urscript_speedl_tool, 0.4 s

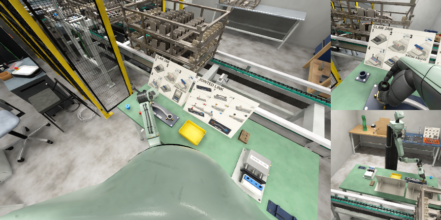R -134 695 612, -35 88 32, 67 0 74, 20, tips 20 29 149, 20 82 150, 9 53 80, -13 50 71. Base. Camera 1674, 0 82 57, 100 0 0

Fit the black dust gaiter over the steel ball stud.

speedl(in_tool([-0.031, 0.000, 0.060, 0.00, 0.00, 0.00]), a=5)
rq_move(244)
set_thumb([0.000, 0.000, 0.000])
set_index([0.000, 0.000, 0.000])
set_middle([0.000, 0.000, 0.000])
set_ring([0.000, 0.000, 0.000])
set_base([0.000, 0.000, 0.000])
